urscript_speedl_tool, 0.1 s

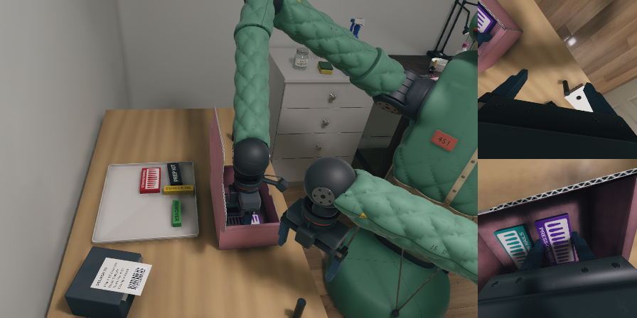R 64 678 612, 0 100 0, 16 0 -99, 55. L 184 583 431, 0 100 0, 74 0 -68, 110. Base. Camera 702, 5 61 79, 100 -8 0

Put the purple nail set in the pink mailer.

speedl(in_tool([0.002, -0.001, 0.009, 0.00, 0.00, 0.00]), a=5) # right
rq_move(134) # right
speedl(in_tool([0.000, 0.000, 0.000, 0.00, 0.00, 0.00]), a=5) # left
rq_move(0) # left
set_base([0.000, 0.000, 0.00])
